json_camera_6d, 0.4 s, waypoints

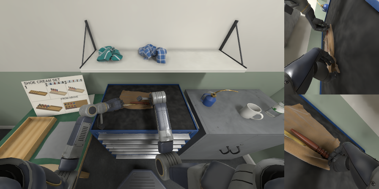R 71 76 723, 0 68 73, 0 -73 68, 0, tips 15 44 123, 21 56 126, 5 52 124, -12 49 122, -28 51 109. L -180 94 703, -8 15 98, -94 31 -13, 28, tips 15 -25 124, 21 -68 126, 4 -68 126, -13 -69 121, -27 -70 109. Base. Head 0 46. Camera 1549, 0 -70 -72
{"right": {"position": [0.071, 0.076, 0.723], "rotation": [-1.000, -0.001, 0.006, 0.005, -0.731, 0.683], "gripper": 0.000, "thumb": [0.015, 0.044, 0.123], "index": [0.021, 0.056, 0.126], "middle": [0.005, 0.052, 0.124], "ring": [-0.012, 0.049, 0.122], "little": [-0.028, 0.051, 0.109]}, "left": {"position": [-0.180, 0.094, 0.703], "rotation": [0.321, 0.940, -0.119, -0.944, 0.306, -0.126], "gripper": 0.028, "thumb": [0.015, -0.025, 0.124], "index": [0.021, -0.068, 0.126], "middle": [0.004, -0.068, 0.126], "ring": [-0.013, -0.069, 0.121], "little": [-0.027, -0.070, 0.109]}, "base": [0.000, 0.000, 0.000], "head": [0.002, 0.798]}

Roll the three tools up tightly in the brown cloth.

{"right": {"position": [0.071, 0.076, 0.723], "rotation": [-1.000, -0.001, 0.006, 0.005, -0.731, 0.682], "gripper": 0.000, "thumb": [0.016, 0.052, 0.120], "index": [0.021, 0.049, 0.123], "middle": [0.005, 0.051, 0.124], "ring": [-0.012, 0.049, 0.122], "little": [-0.028, 0.051, 0.109]}, "left": {"position": [-0.173, 0.095, 0.703], "rotation": [0.322, 0.939, -0.119, -0.943, 0.308, -0.123], "gripper": 0.028, "thumb": [0.015, -0.026, 0.125], "index": [0.021, -0.068, 0.126], "middle": [0.004, -0.068, 0.125], "ring": [-0.013, -0.069, 0.121], "little": [-0.027, -0.071, 0.109]}, "base": [0.000, 0.000, 0.000], "head": [0.003, 0.797]}
